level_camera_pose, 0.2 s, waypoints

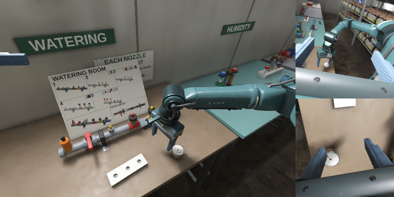R 53 443 327, -9 99 6, -65 -11 75, 72. L -228 99 193, 98 7 20, 20 0 -98, 110. Base. Camera 548, 0 60 80, 100 0 0
R513611332491599506435489575072 L443525298598507520520500402110 B500500500

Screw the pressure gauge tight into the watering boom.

R523614332496600502424496565072
